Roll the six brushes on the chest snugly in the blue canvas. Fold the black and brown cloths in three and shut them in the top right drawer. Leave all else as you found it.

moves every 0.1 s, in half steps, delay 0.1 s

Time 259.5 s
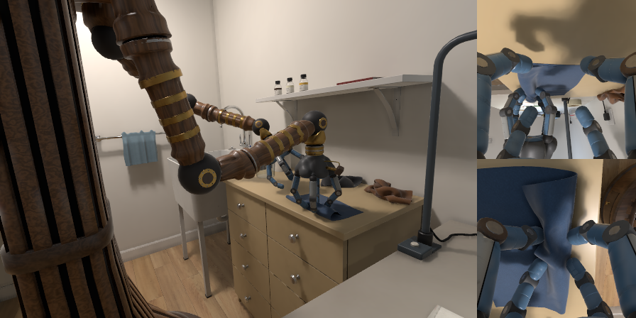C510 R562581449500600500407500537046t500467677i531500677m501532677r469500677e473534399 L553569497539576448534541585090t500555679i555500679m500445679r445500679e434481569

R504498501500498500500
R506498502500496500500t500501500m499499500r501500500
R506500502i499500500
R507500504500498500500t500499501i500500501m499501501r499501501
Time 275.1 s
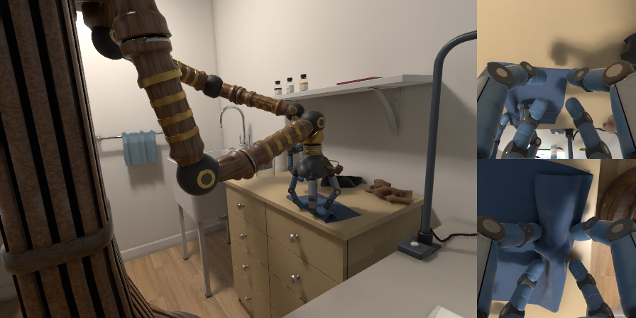C510 R561580448500600500406500533061t500459679i540500679m500540679r460500679e472534397 L570568494512595472537522590044t500532678i532500679m500469679r468500679e471463550

hold
hold
R498494499t500502500i499500500m500499500r501500500 Lt500499500i499500500m500501500r501500500
R498488499t500507500i493500500m500493500r507500500 Li498500499m500502499r502500499
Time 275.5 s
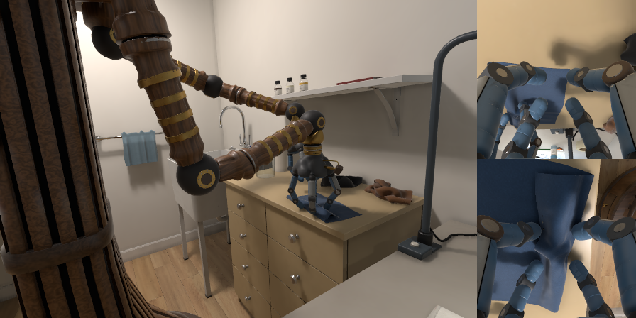C510 R560580448500600500406500533061t500459679i540500679m500540679r460500679e472534398 L570568494512595472537522590044t500532678i532500679m500469679r468500679e471463550

R498482499t500506500i496500500m500496500r504500500 Lt500496498i493500497m500507497r507500497
R498478499t500503498i495500498m500494498r506500498 Lt500500501i499500500m500501500r501500500
R498476499t500502500i499500500m500498500r502500500 Lt500497499i495500498m500505498r505500498
R498476499t500504501i497500501m500496501r504500501 Lt500494498i492500497m500509497r508500497
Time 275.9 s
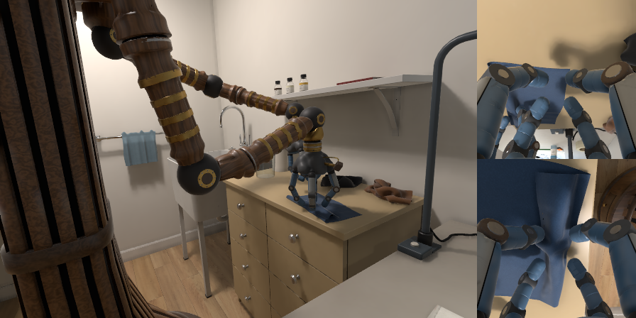C510 R560576448500600500406500533050t500465678i535500678m500534678r466500678e473534398 L570568494512595472537522590038t500530678i528500677m500472677r472500677e471463550

R502476499500502500500t500502501 Lt500499500i501500501m500499501r499500501
R509478496t500504500i496500500m500496500r504500500 Lt500498500i498500500m500502500r502500500
R518480495499504502500t500503499i496500499m500496499r504500499e519492527 Lt500504502i506500503m500493503r494500503
R529482494499504502500t500507497i491500496m500491496r509500496
